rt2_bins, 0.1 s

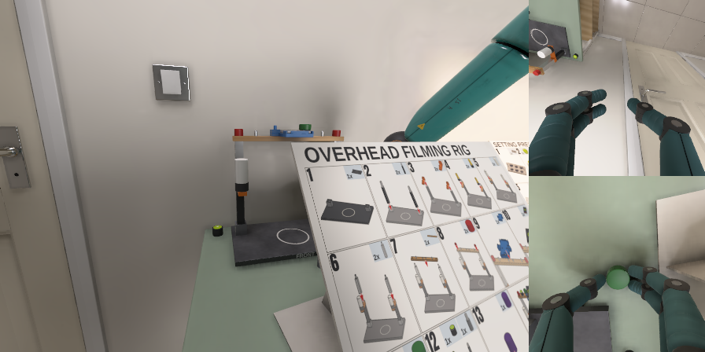R 254 -590 17, -1 0 -100, -84 54 1, 30, tips 0 -24 145, 12 23 147, -12 23 147. L 576 -2 532, 38 -18 -91, 42 91 0, 28, tips 0 23 145, 12 -22 147, -12 -22 147. Base. Head -46 11. Camera 170 -67 268, 69 -71 -18, -72 -70 0

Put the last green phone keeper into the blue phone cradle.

0 128 128 128 128 128 128 238 128 132 127 128 125 128 128 125 127 128 128 128 128 128 128 199 128 128 128 128 128 128 128 128 128 128 128 128 128 128
